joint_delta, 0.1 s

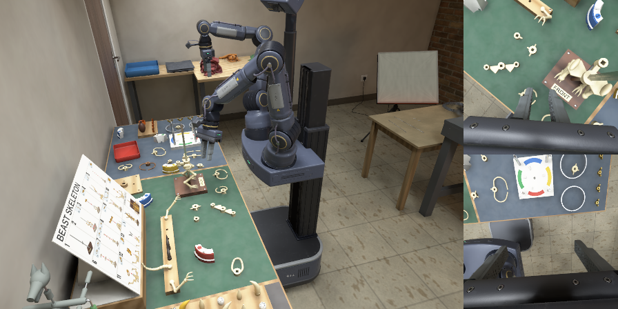R joints -29 -17 -27 92 -28 103 -3, 281 -371 391, 0 0 -100, 0 -100 0, 110. L joints -43 19 -18 121 -43 51 86, 392 156 180, 25 26 -93, 56 -83 -8, 26. Torso joints 488. Base. Camera 514 1275 849, -18 -84 -51, -97 23 -5

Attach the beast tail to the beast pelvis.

R500500500500499500500500 L621489490467557496272500 B500500500
